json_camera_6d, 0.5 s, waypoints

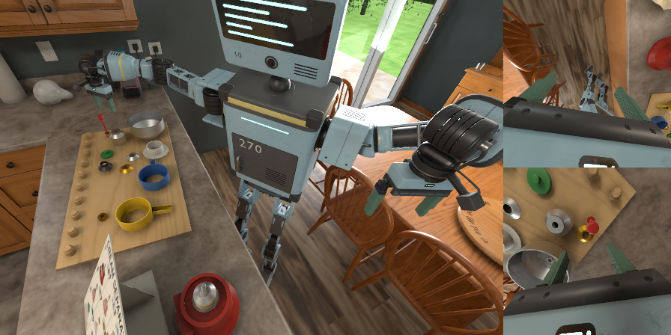R -715 -293 1158, -7 73 68, -94 -28 21, 71. L 321 94 524, -6 72 69, -100 -3 -6, 110. Base. Camera 797, 6 -72 -69
{"right": {"position": [-0.715, -0.293, 1.158], "rotation": [-0.344, 0.624, -0.702, -0.936, -0.283, 0.207], "gripper": 0.071}, "left": {"position": [0.321, 0.094, 0.524], "rotation": [0.022, 0.689, -0.725, -0.998, -0.028, -0.057], "gripper": 0.110}, "base": [0.000, 0.000, 0.000]}

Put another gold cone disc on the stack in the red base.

{"right": {"position": [-0.714, -0.285, 1.167], "rotation": [-0.806, 0.361, -0.468, -0.587, -0.583, 0.561], "gripper": 0.071}, "left": {"position": [0.321, 0.094, 0.524], "rotation": [0.022, 0.689, -0.725, -0.998, -0.028, -0.057], "gripper": 0.110}, "base": [0.000, 0.000, 0.000]}
